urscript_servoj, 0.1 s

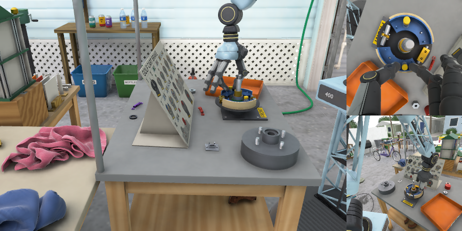R joints 54 19 13 123 8 45 -46, 454 -300 105, 4 19 -98, 100 -3 3, 21, tips 0 -22 176, 30 99 175, 0 22 178, -30 99 175. Torso joints 449. Base. Camera 1135 708 555, -35 -83 -44, -92 39 -1
servoj([0.9451, 0.3319, 0.2304, 2.1419, 0.1361, 0.7835, -0.7955])
rq_move(221)
set_thumb([0.000, -0.022, 0.176])
set_index([0.030, 0.099, 0.175])
set_middle([0.000, 0.022, 0.178])
set_ring([-0.030, 0.099, 0.175])
set_torso([0.449])
set_base([0.000, 0.000, 0.0000])

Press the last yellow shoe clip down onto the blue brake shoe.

servoj([0.9271, 0.3177, 0.2237, 2.1531, 0.1162, 0.7648, -0.7699])
rq_move(219)
set_thumb([0.000, -0.024, 0.176])
set_index([0.030, 0.119, 0.162])
set_ring([-0.030, 0.115, 0.165])
